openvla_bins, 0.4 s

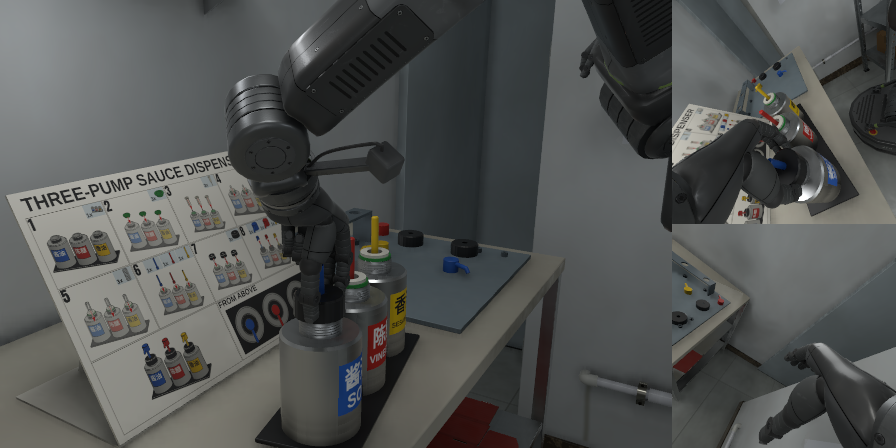R 622 -341 1403, 0 96 27, -83 -16 54, 96, tips 15 -12 123, 21 106 124, 4 106 125, -13 107 122, -28 104 102. L -14 78 678, 0 96 28, -31 27 -91, 48, tips 15 -10 124, 24 -73 125, 5 -74 125, -10 -43 56, -22 -42 51. Base. Camera 421, 0 -96 -27

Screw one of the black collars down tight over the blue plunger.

128 128 128 128 128 128 255 128 128 128 128 128 128 128 128 128 128 128 128 128 128 128 129 131 128 129 165 140 89 128 128 128 128 128 128 128 128 128 128 128 128 128 128 128 128 128 128
